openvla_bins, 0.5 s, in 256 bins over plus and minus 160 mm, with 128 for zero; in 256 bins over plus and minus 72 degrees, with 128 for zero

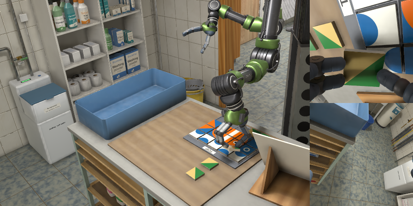R 220 -345 1884, -74 67 -2, -65 -72 24, 126, tips 0 -75 146, 12 74 147, -12 74 147. L 278 163 1222, -15 98 10, 93 11 34, 36, tips 0 27 129, 12 -26 131, -12 -26 131. Base. Camera 815, -10 -87 -48

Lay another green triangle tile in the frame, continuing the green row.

128 128 128 128 128 128 255 128 128 128 128 128 128 128 128 128 157 96 179 146 33 124 43 128 128 128 128 128 128 128 128 128 128 128 128
